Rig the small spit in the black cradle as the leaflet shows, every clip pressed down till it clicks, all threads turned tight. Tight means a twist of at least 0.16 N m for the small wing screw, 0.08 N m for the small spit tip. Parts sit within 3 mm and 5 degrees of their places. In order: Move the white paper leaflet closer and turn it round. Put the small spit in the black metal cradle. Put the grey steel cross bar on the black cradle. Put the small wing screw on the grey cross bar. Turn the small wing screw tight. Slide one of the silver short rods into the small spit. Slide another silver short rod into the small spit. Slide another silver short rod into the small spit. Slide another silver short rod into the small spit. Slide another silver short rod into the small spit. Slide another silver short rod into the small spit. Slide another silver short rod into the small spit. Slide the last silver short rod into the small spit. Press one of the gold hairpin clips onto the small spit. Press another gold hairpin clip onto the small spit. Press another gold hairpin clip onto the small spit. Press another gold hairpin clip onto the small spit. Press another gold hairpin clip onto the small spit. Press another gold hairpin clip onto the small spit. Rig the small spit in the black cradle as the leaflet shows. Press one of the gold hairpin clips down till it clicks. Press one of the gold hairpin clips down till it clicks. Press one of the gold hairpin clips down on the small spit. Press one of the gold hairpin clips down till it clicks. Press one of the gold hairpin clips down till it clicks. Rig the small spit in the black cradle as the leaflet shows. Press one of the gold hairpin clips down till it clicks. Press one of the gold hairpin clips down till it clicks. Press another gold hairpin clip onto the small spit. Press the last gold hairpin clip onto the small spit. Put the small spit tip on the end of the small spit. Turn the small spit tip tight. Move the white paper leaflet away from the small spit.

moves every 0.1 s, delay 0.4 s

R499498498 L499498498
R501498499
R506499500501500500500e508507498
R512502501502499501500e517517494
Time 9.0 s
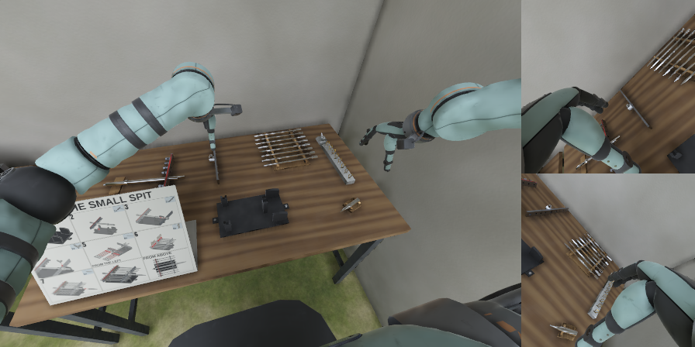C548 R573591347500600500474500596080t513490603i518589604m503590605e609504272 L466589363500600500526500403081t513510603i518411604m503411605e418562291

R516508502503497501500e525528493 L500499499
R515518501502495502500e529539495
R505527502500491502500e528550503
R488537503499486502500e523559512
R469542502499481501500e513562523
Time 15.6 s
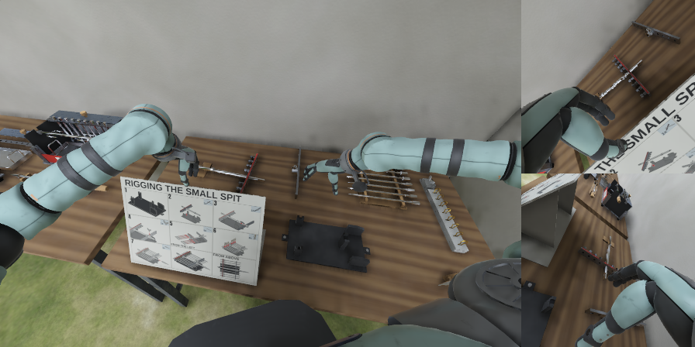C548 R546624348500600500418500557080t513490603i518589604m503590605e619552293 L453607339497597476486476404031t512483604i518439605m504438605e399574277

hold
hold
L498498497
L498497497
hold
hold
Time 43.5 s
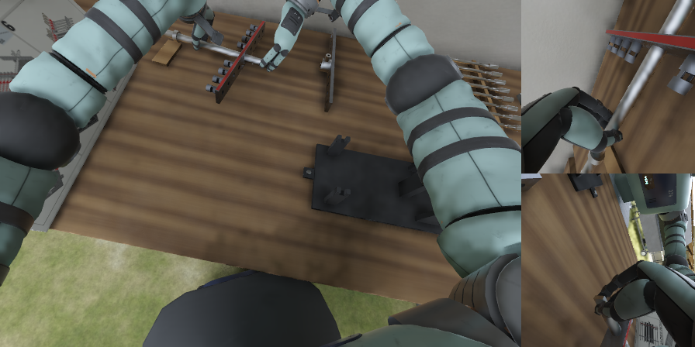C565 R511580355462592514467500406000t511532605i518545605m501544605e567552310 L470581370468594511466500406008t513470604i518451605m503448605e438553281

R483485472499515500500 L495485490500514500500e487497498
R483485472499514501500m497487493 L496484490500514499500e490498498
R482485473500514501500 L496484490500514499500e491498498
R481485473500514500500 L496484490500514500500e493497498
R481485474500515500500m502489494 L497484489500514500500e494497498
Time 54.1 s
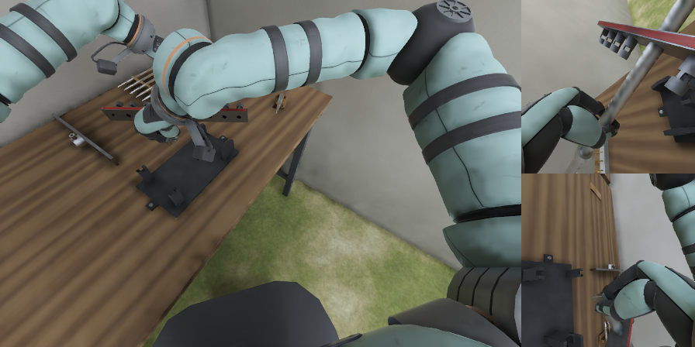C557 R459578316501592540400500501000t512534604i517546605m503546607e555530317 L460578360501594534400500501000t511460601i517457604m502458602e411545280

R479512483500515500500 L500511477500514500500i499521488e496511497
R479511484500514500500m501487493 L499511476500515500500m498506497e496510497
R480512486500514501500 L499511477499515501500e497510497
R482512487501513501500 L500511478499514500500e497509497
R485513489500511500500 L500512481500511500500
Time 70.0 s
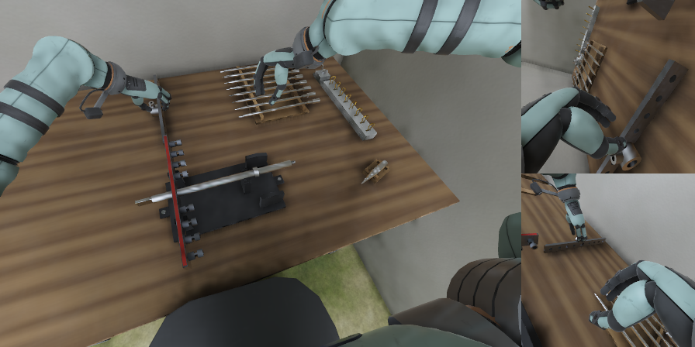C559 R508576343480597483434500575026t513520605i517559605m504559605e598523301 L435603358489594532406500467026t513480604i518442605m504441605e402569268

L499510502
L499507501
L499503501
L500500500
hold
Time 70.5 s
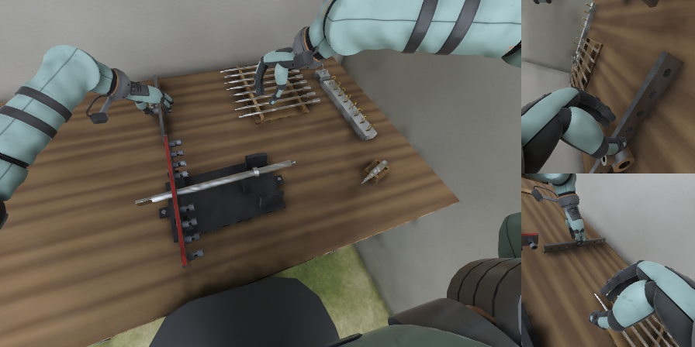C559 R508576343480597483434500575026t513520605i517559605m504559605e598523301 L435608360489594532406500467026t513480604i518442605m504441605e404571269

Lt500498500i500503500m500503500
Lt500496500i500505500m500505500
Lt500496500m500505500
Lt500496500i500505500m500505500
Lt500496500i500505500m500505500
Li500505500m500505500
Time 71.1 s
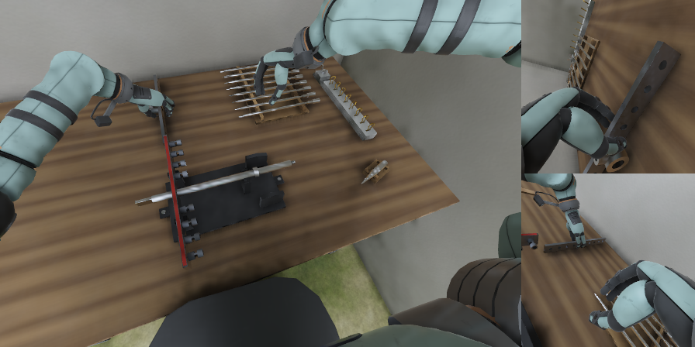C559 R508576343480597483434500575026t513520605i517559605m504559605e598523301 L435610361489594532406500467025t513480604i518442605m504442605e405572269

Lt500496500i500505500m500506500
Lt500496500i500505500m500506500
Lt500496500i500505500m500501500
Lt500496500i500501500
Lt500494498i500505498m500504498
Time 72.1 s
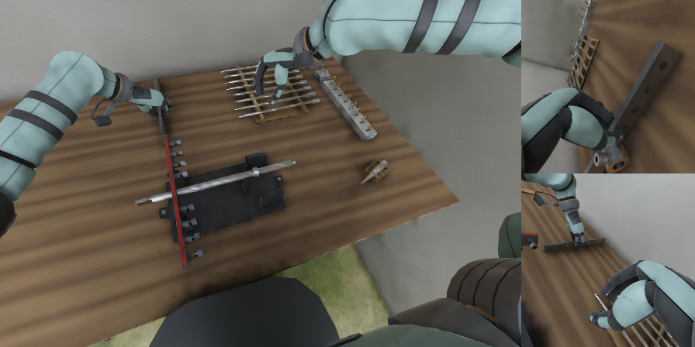C559 R508576343480597483434500575026t513520605i517559605m504559605e598523301 L435610361489594532406500467004t513470604i518453606m504453606e405572269

hold
Lt504467480
hold
hold
L500496498
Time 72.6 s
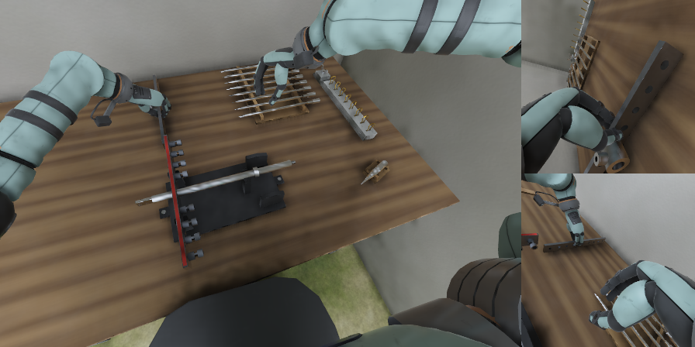C559 R508576343480597483434500575026t513520605i517559605m504559605e598523301 L435610361489594532406500467002t514469604i518455605m507455605e405572269

L500493499
L501489499500498500500
L501486499500495500500
L501487499501490500500
L502488499501485500500t505467481i497522488m497515492
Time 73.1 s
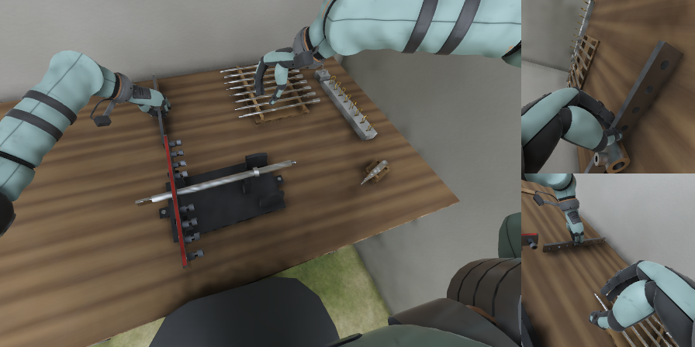C559 R508576343480597483434500575026t513520605i517559605m504559605e598523301 L435610360489594532406500467002t514469604i518455605m507455606e405572269

L503491500500483500500
L502493501500482500500
L502495501500482500500
L503495501500482500500t509466481i498520489
L503495500500482500500
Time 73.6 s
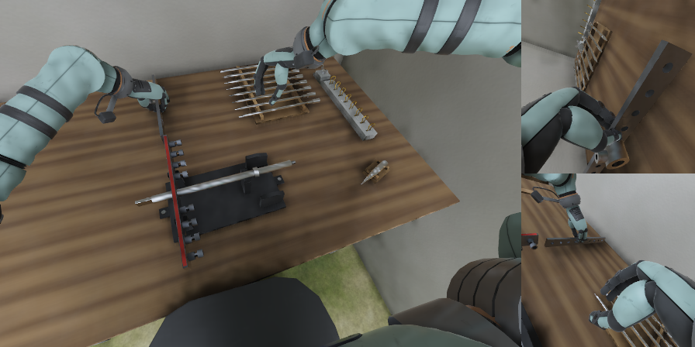C559 R508576343480597483434500575026t513520605i517559605m504559605e598523301 L435605361483594530413500450002t512469604i518456605m506453606e403570268

L502495500500482500500
L502496500501482500500
L502497499501482501500
L503497498500482501500
L503497497500481500500t506466480i498521488m501513492
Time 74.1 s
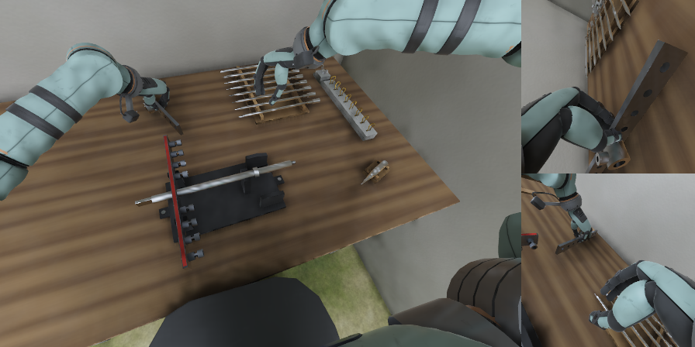C559 R508576343480597483434500575026t513520605i517559605m504559605e598523301 L436604362474594522435500424002t512470604i517456605m504454606e402569268

L503498495500481500500
L503498494500482500500
L504498493500482500500
L504498492500482500500m502511494
L503498492500482500500
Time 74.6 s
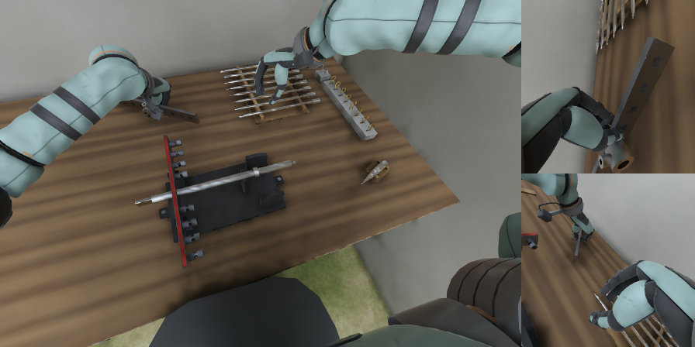C559 R508576343480597483434500575026t513520605i517559605m504559605e598523301 L437605362468594512466500406002t514470604i518456605m503456606e406569270

L503498491500482500500
L503498490500481500500
L504498488500481500500
L503498488500482500500t503465480m502511493e513502505
L503498488500482500500e513502505
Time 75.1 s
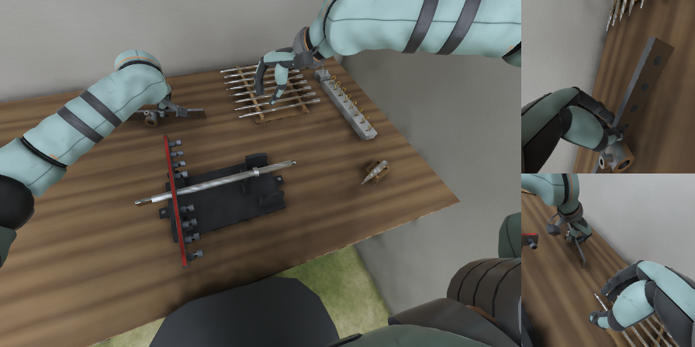C559 R508576343480597483434500575026t513520605i517559605m504559605e598523301 L438605358466594500500500400002t515470604i518456605m502456605e411571273

L503499488500482500500e515504505
L501499488500482500500
L501499488500481500500
L501500488500482500500i497520489m498515492
L501500488499484500500
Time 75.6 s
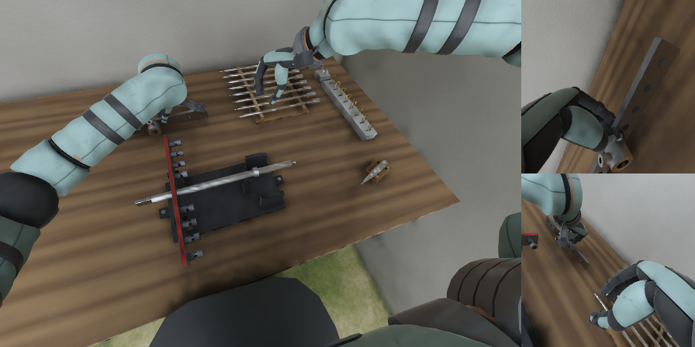C559 R508576343480597483434500575026t513520605i517559605m504559605e598523301 L440606352468594489534500406002t515470604i519456605m506455605e417573275

L501500490499485501500
L500502493500490501500t511466480i498517490m501517490
L500503495500495500500
L500502497
L500500498
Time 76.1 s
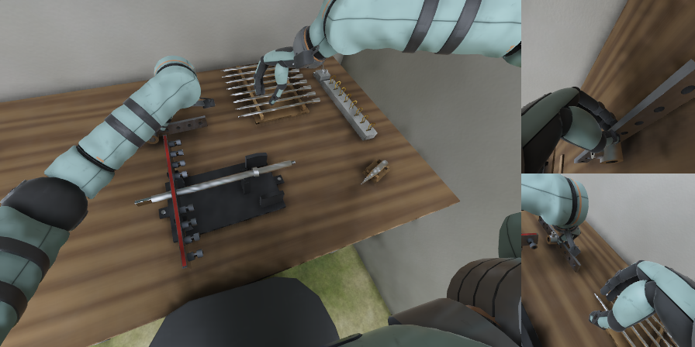C559 R508576343480597483434500575026t513520605i517559605m504559605e598523301 L441608346473594478563500422002t509470604i518458604m503452606e425578275

hold
hold
hold
L500497499500498500500
L500496500500495500500
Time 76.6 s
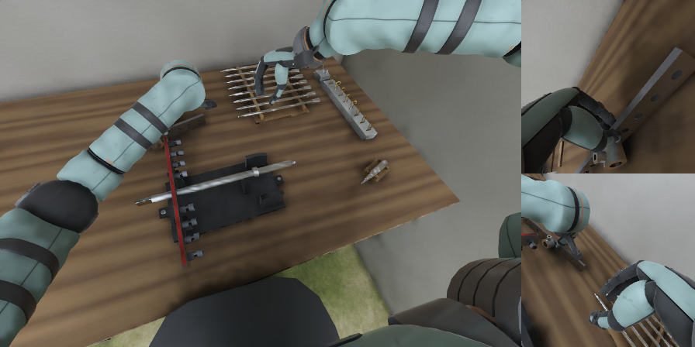C559 R508576343480597483434500575026t513520605i517559605m504559605e598523301 L441610345475594476568500427002t511470604i517457605m504454605e428580275

L501495502500492500500
L502493503500489500500
L502493504501488500500
L502496503501488500500
L502498503500489500500
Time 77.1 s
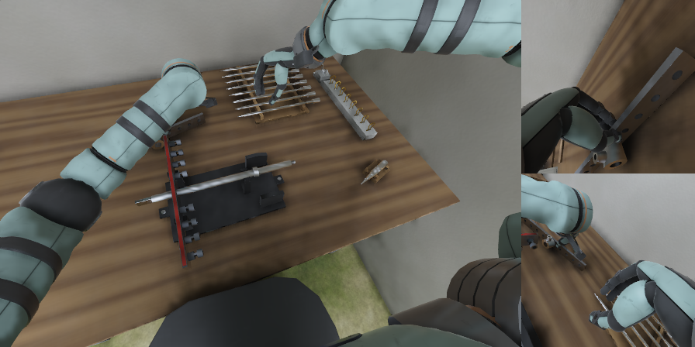C559 R508576343480597483434500575026t513520605i517559605m504559605e598523301 L441610345476594475572500431002t512470604i517457605m504454605e429579276

L501499502500490500500t508465479i498520489m501514492
L500499500501494500500
L500499499501497500500
hold
hold
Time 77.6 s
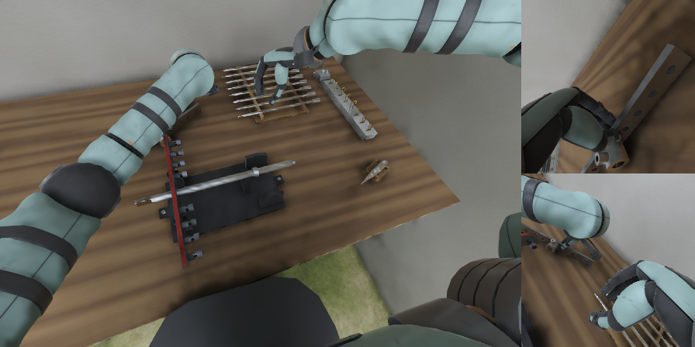C559 R508576343480597483434500575026t513520605i517559605m504559605e598523301 L442610348482594470585500448002t513470604i518456605m504454605e438574280

hold
L500500497t504481493i499510496m502507497
Lt499500500i500501500m500500501
Lt500501500i500499500m500499500
Lt500501500i499499500m500498500
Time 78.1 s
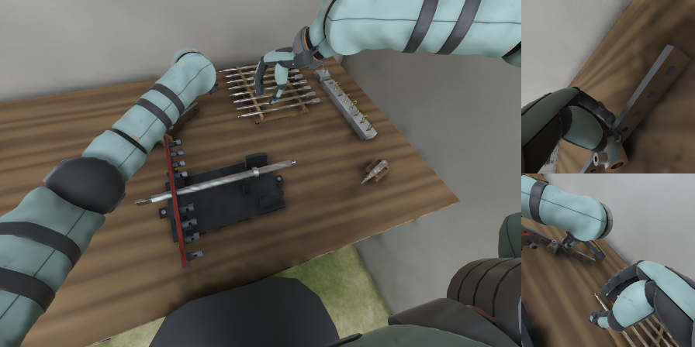C559 R508576343480597483434500575026t513520605i517559605m504559605e598523301 L442610349483594470587500452002t512470604i518456605m501454605e441572281

Lt501501499i500498499m500498499
Lt501502499i500497499m499497499
Lt501507500i500490500m500491500
Lt501510500i500488501m501489500
Lt501506501
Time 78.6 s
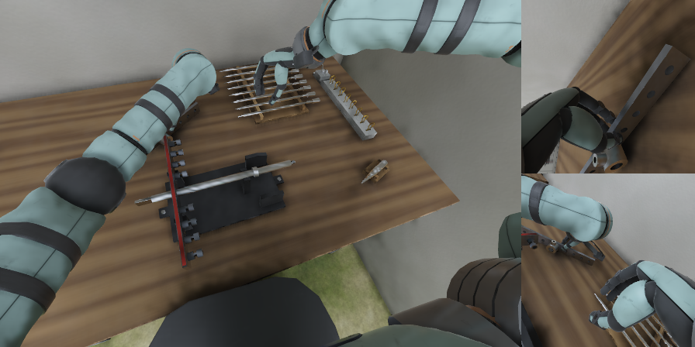C559 R507576343480597483434500575026t513520605i517559605m504559605e598523301 L442610349483594470588500452007t511473605i518454605m501453606e441572281

L499498498i499495500m502496500
hold
Lt500499500
L499496497m501500500
L499493497
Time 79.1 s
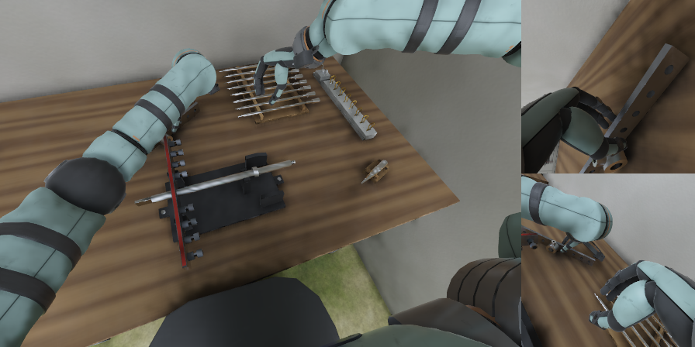C559 R508576343480597483434500575026t513520605i517559605m504559605e598523301 L442610349483594470588500452026t513481604i518443605m502442605e441572281

L500488497
L500481497500501500500e498492503
L499475496500505500500
L497471493500511500500
L495474490500519499500
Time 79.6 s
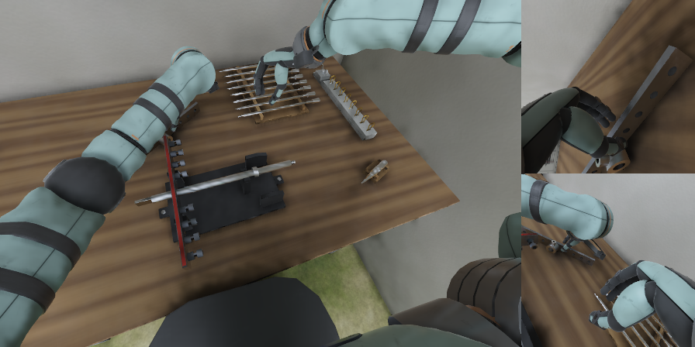C559 R508576343480597483434500575026t513520605i517559605m504559605e598523301 L442609349483594470588500452026t513480605i517442605m503441605e441572281

L494480488500526499500
R497499499500499499500 L494487487500531500500
R492501500 L494494487500534500500
R484504503502498498500 L494498488499535499500
R475508507503497497500 L494499489499535499500
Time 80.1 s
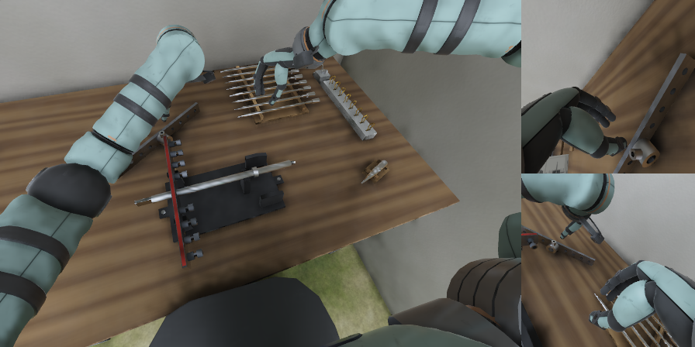C559 R507576343480597483434500575026t513520605i517559605m504559605e598523301 L441596347478594475574500433026t513480605i517442605m503441605e434574279

R468511510504496497500e465505519 L494499489499535498500
R462512512505495497500e460506519 L494499489500534498500
R459513512505494496500 L494498489500535498500
R459514512505494496500 L494499489500535499500
R459514512505495496500 L493499490500534499500
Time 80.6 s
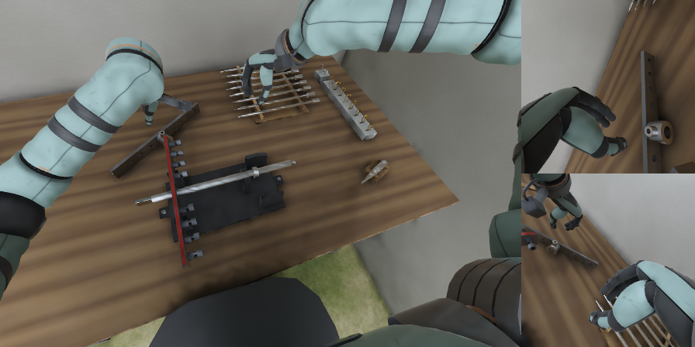C559 R499579346484598485431500572026t513520605i517559605m504559605e591524306 L438594342468594494518500402026t513480605i517442605m503441605e411577270

R459514513506495496500 L494498491499535498500
R459514513506494497500 L494498491499535498500
R460514512505494497500 L493499491499535499500
R463514510505495497500 L493499491499535499500
R467515507504497498500 L494498491499534499500
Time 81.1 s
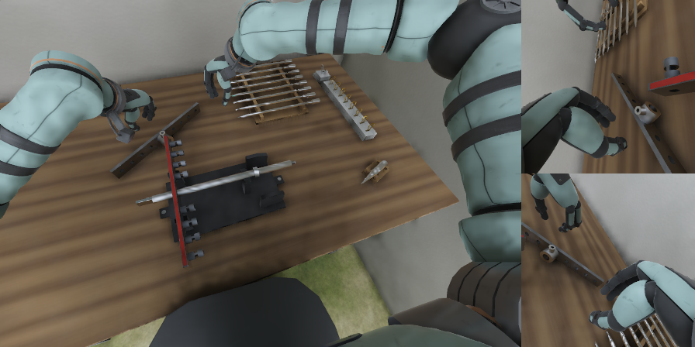C559 R477588354494599492424501564026t513520605i517559605m504559605e568529314 L435594337472595514454499411026t513480605i517442605m503441605e395577257

R472515504503498499500 L494498491499534500500e501499503
R479513501 L495498491499535500500
R486509499 L495498492499535500500
R492505499 L495498492498534500500
R496502499 L495500491498534500500
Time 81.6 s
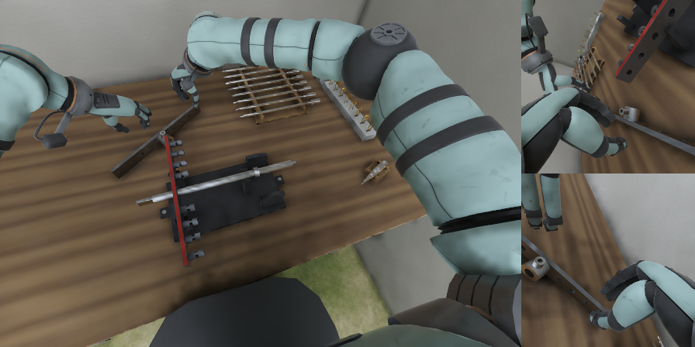C559 R457597360500600498418501557026t513520605i517559605m504559605e543539315 L432594333487596526409499459026t513480605i517442605m503441605e389576251

R499500498 L495501491499533500500
L495505492499530500500
L496509492499524500500
L497510493499517500500
L497509494499510501500
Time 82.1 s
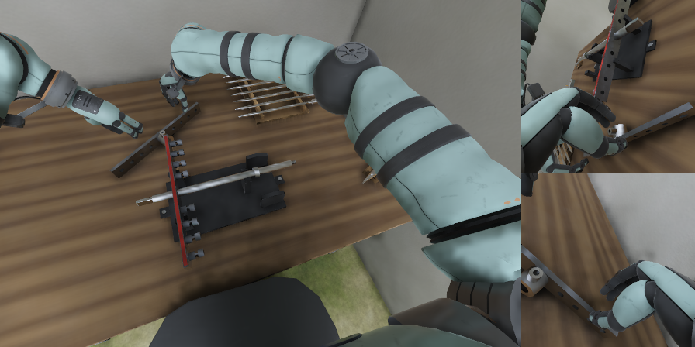C559 R450601360500600499418500557026t513520605i517559605m504559605e534544312 L429595328506596526403499525026t513480605i517442605m503441605e391572256

L499506496500504501500
hold
hold
hold
hold
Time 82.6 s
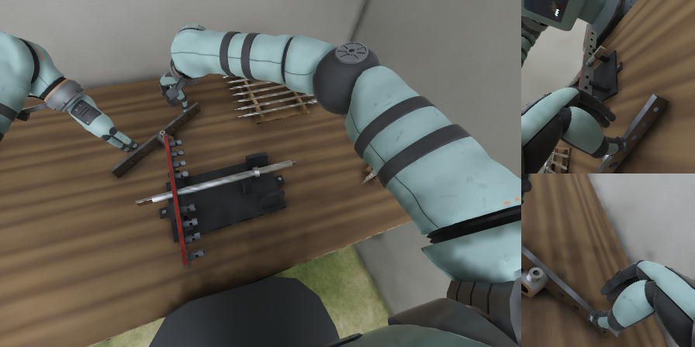C559 R450601360500600500418500557026t513520605i517559605m504559605e534544312 L426600324515597521418500557026t513480605i517442605m503441605e393569260

hold
R503498499 L502498499
hold
R503498498
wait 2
R501500498500499500500 L502501498
